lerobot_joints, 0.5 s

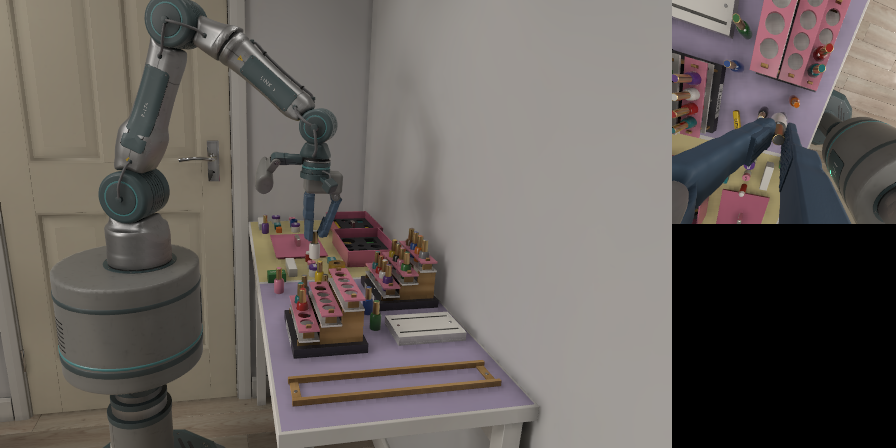R joints 43 13 116 0 53 -111, 349 -301 959, -3 2 -100, -93 37 4, 13. Torso joints 100. Base. Camera -228 -1253 1305, 54 80 -28, 83 -55 3
{"j1.pos": 43.1, "j2.pos": 13.1, "j3.pos": 115.9, "j4.pos": -0.5, "j5.pos": 53.2, "j6.pos": -111.0, "grip.pos": 14, "t1.pos": 100.5, "forward.pos": 0.0, "left.pos": 0.0, "turn_left.pos": 0.0}

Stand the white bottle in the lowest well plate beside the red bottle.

{"j1.pos": 57.5, "j2.pos": 15.6, "j3.pos": 110.5, "j4.pos": -1.7, "j5.pos": 55.8, "j6.pos": -124.7, "grip.pos": 0, "t1.pos": 100.5, "forward.pos": 0.0, "left.pos": 0.3, "turn_left.pos": 0.0}
